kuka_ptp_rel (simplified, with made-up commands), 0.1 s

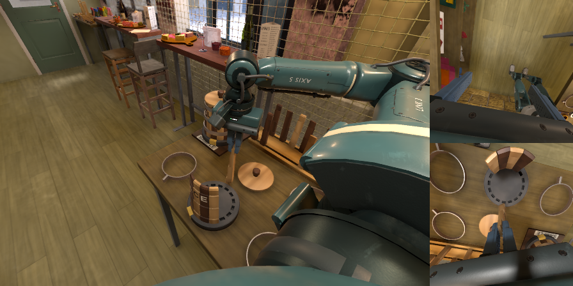R joints 93 85 -88 127 -88 93 -73, 333 -355 1076, 0 0 -100, 91 41 0, 7. L joints -6 124 22 95 126 -100 17, 371 411 1297, 0 0 -100, 0 -100 0, 110. Torso joints 489. Base. Head -43 41. Camera 91 -58 1424, 55 -51 -66, -68 -73 0

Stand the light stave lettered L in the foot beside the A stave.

R: PTP_REL {A1 0.44, A2 -5.04, A3 -1.24, A4 -1.24, A5 -0.27, A6 -0.82, A7 -3.30}
R: GRIP(0.1)
L: PTP_REL {A1 0.11, A2 -0.10, A3 -0.06, A4 0.15, A5 -0.06, A6 0.02, A7 0.07}
